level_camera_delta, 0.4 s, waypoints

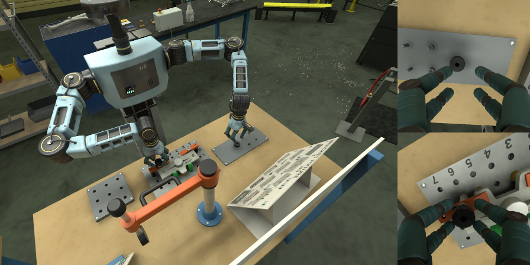R -224 755 512, 0 100 0, 99 0 16, 28, tips 19 -22 131, 19 22 131, -19 22 131, -19 -22 131. L 146 768 658, -1 100 0, -79 -1 -61, 31, tips 19 23 131, 19 -23 131, -19 -23 131, -19 23 131. Base. Camera 862, -4 74 67, 100 5 0

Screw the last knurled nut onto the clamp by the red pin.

R500500500500500500501t500500500i500500500m500500500r500500500 L515546507500499499499t499500500i500500499m500500500r500500499 B500500500
